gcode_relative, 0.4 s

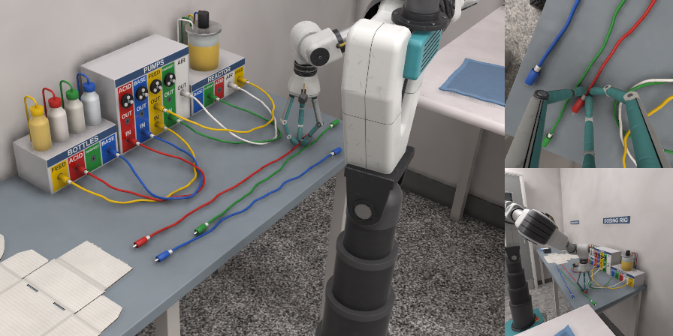R 340 -449 792, 0 0 -100, 99 -14 0, 8, tips 0 -11 200, 8 4 200, -9 6 200. Base. Camera -275 1092 1795, 37 -75 -55, -89 -46 3

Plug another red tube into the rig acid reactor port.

G91 G1 X0.1 Y0.4 Z25.0 A0.0 B0.0 C0.0 S0.0
M100 (index) -2.5 -2.4 0.2
